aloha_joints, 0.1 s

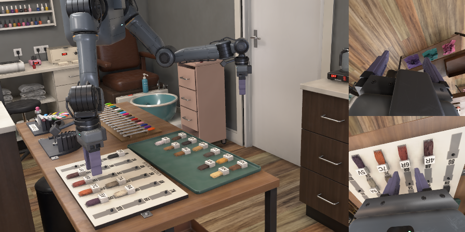R joints 1 12 70 99 8 -110 -116, 170 -676 51, 0 -1 -100, -61 79 -1, 41. L joints 34 -3 -7 67 5 -101 3, 613 182 55, 0 0 -100, 0 -100 0, 94. Torso joints 545. Base. Camera 573 -1651 511, -15 94 -30, 99 14 -7
[0.596, -0.058, -0.115, 1.166, 0.085, -1.766, 0.044, 1.00, 0.023, 0.206, 1.220, 1.726, 0.148, -1.925, -2.020, 0.44, 0.545, 0.000, 0.000, 0.000]

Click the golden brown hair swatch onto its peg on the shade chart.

[0.596, -0.058, -0.115, 1.166, 0.085, -1.766, 0.044, 1.00, 0.017, 0.167, 1.122, 1.792, 0.162, -1.949, -1.925, 0.44, 0.545, 0.000, 0.000, 0.000]
